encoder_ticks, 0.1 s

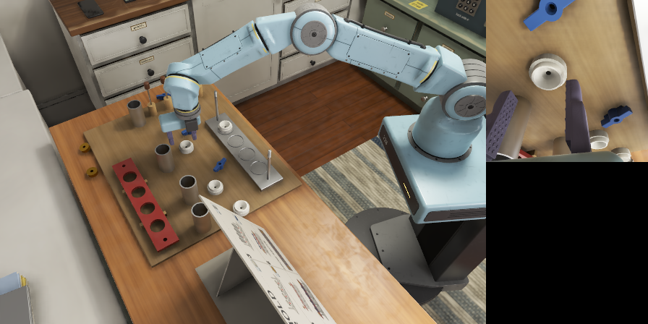R joints 15 66 20 55 -42 73 -120, 741 -80 917, 1 0 -100, -97 -23 0, 53. Torso joints 581. Camera 640 693 1703, -4 -64 -76, -100 8 -2
2217,2795,2278,2671,1576,2882,686,53,581

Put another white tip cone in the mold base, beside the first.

2217,2802,2278,2674,1577,2868,693,53,581
